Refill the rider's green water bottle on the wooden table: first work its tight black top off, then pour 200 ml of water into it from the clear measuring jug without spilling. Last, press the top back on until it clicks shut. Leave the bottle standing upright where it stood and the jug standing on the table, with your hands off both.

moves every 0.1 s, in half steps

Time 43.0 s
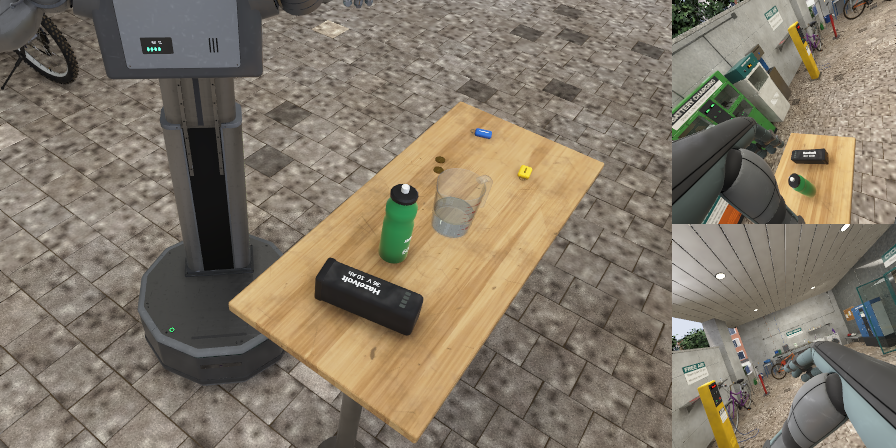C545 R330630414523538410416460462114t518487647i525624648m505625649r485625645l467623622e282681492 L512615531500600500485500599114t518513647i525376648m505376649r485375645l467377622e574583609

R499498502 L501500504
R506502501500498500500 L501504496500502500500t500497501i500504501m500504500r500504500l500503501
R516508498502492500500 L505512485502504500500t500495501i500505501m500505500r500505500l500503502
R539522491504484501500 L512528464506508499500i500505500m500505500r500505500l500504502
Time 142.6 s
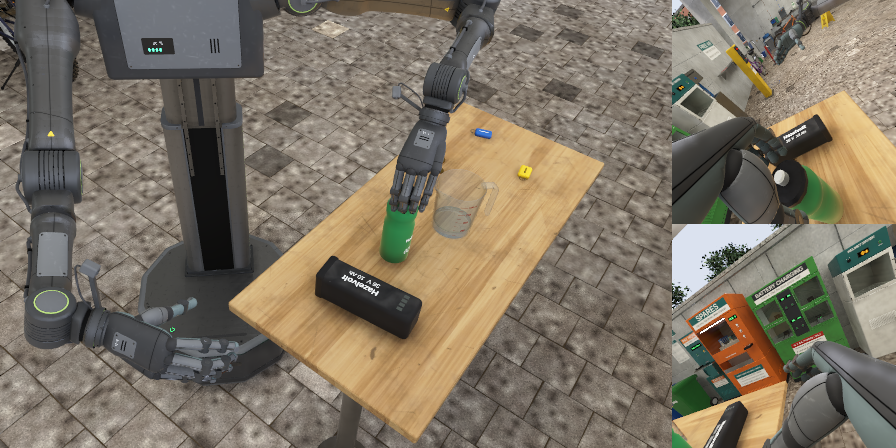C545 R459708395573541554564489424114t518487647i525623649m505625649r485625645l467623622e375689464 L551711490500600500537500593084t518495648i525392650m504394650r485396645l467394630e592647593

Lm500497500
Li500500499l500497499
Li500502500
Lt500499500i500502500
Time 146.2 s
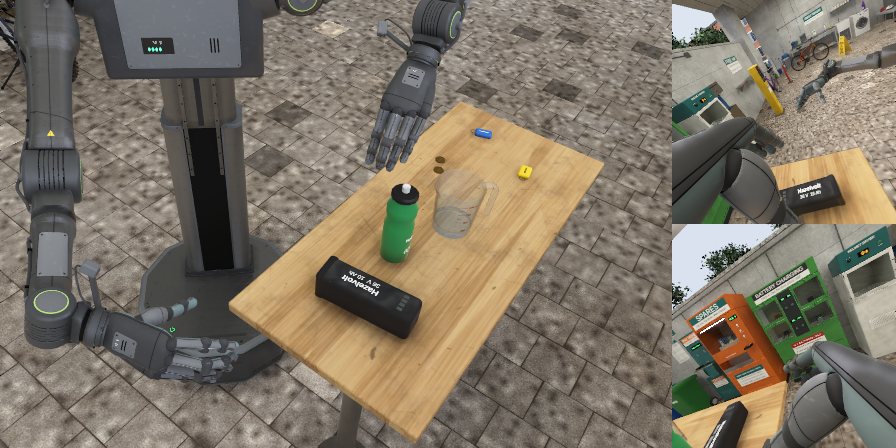C545 R459708395573541554564489424114t518487647i525623649m505625649r485625645l467623622e375689464 L533670480484598491530514595114t518513647i525376648m504376649r485374645l466377622e587599584

hold
hold
hold
hold
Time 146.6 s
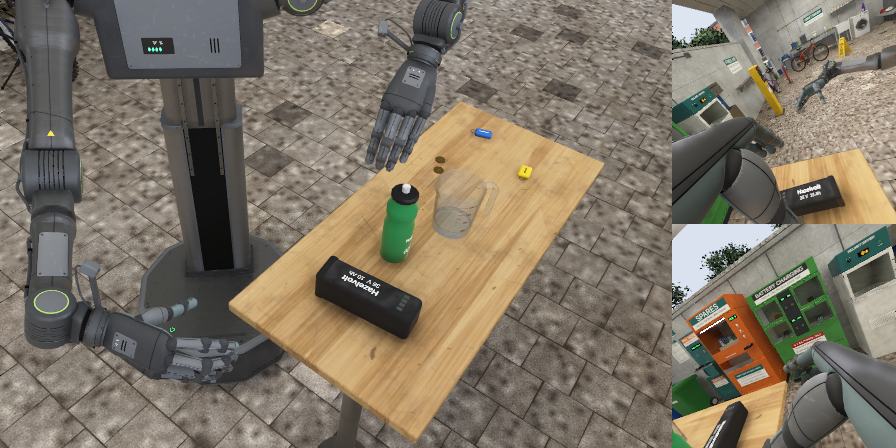C545 R459708395573542554564489424114t518487647i525623649m505625649r485625645l467623622e375689464 L533670480483598491530514594114t518513647i525376648m504376649r485374645l466377622e587600584

hold
hold
hold
hold
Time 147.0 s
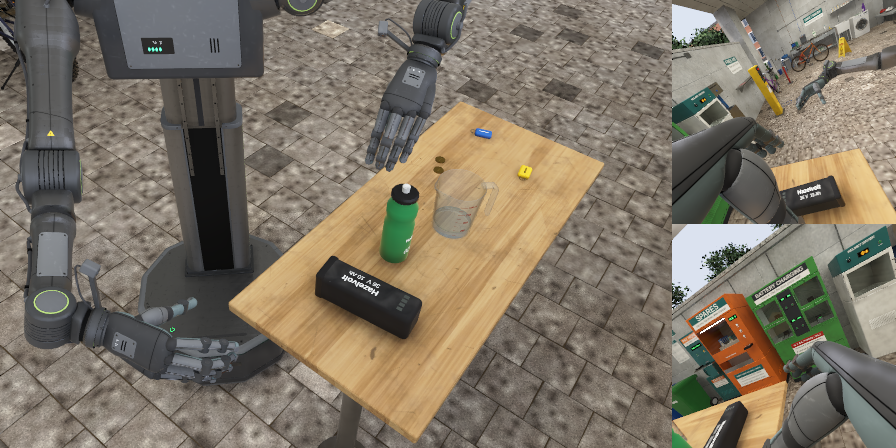C545 R459708395573541554564489424114t518487647i525623649m505625649r485625645l467623622e375689464 L533670480483598491530514594114t518513647i525376648m504376649r485374645l466377622e587600584

hold
hold
hold
hold
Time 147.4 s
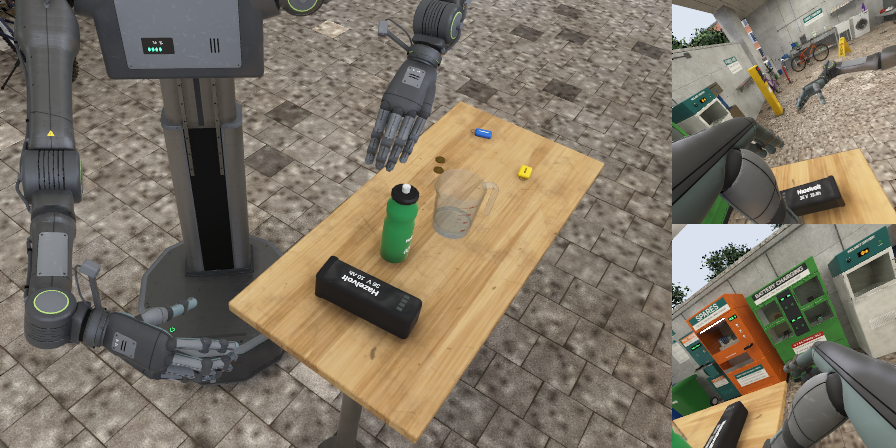C545 R459708395573541554564489424114t518487647i525623649m505625649r485625645l467623622e375689464 L533670480483598491530514594114t518513647i525376648m504376649r485374645l466377622e587600584

hold
hold
hold
hold
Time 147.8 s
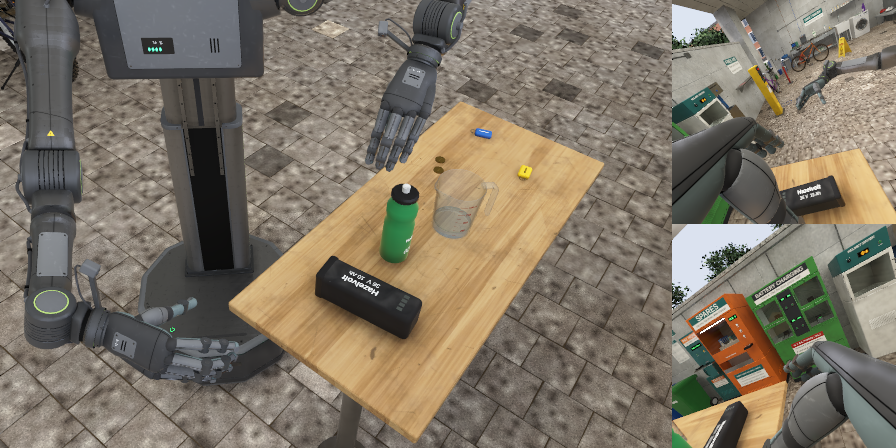C545 R459708395573541554564489424114t518487647i525623649m505625649r485625645l467623622e375689464 L533670480483598491530514594114t518513647i525376648m504376649r485374645l466377622e587600584

done
